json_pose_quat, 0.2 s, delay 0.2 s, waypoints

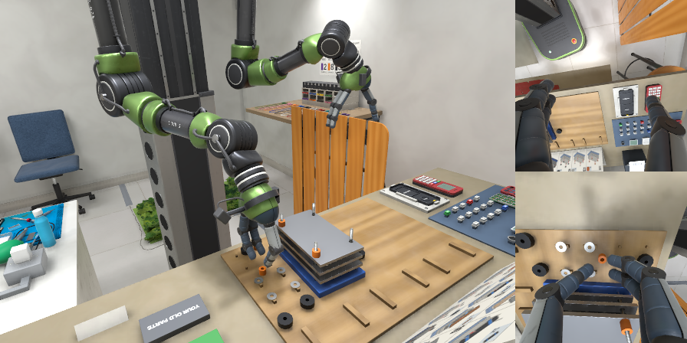R 478 -160 56, 0 0 -100, -99 10 0, 20, tips 0 -19 146, 12 18 147, -12 18 147. L 371 320 222, 0 0 -100, 44 90 0, 126, tips 0 75 145, 12 -74 147, -12 -74 147. Base. Camera 857 -473 429, -71 60 -37, 66 75 -7
{"right": {"position": [0.478, -0.160, 0.056], "rotation": [0.000, -0.670, 0.743, 0.001], "gripper": 0.020, "thumb": [0.000, -0.019, 0.146], "index": [0.012, 0.018, 0.147], "middle": [-0.012, 0.018, 0.147]}, "left": {"position": [0.371, 0.320, 0.222], "rotation": [0.001, -0.228, -0.974, -0.002], "gripper": 0.126, "thumb": [0.000, 0.075, 0.145], "index": [0.012, -0.074, 0.147], "middle": [-0.012, -0.074, 0.147]}, "base": [0.000, 0.000, 0.000]}

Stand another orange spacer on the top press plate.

{"right": {"position": [0.478, -0.161, 0.023], "rotation": [0.000, -0.667, 0.745, -0.002], "thumb": [0.000, -0.020, 0.145], "index": [0.012, 0.017, 0.147], "middle": [-0.012, 0.017, 0.147]}, "left": {"position": [0.371, 0.321, 0.221], "rotation": [-0.001, -0.223, -0.975, -0.002]}}
